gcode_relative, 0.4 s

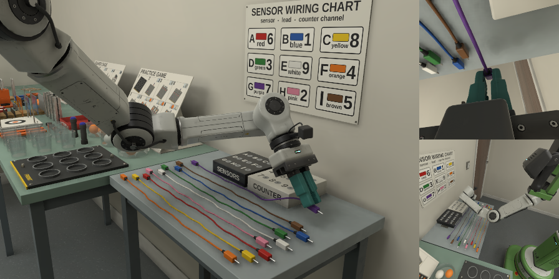R 866 -168 62, 2 -62 -78, 100 3 0, 11. Base. Camera 289 -680 418, 50 82 -28, 85 -52 0

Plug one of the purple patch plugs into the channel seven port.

G91 G1 X2.8 Y72.3 Z72.1 A23.8 B0.5 C-5.4 S0.0
